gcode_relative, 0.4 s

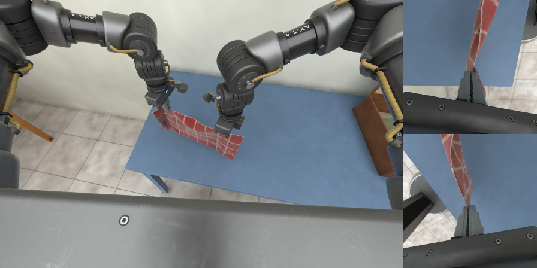R 421 -69 247, 6 -3 -100, 91 -41 7, 2. L 521 161 248, 7 -2 -100, -91 40 -7, 2. Base. Head 3 60. Camera 117 3 755, 50 3 -87, 5 -100 0

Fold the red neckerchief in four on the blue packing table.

T1 G91 G1 X-33.7 Y17.2 Z5.0 A0.8 B1.3 C-2.0 S2.7
T2 G91 G1 X-24.1 Y12.7 Z4.4 A0.7 B1.2 C-2.4 S2.9
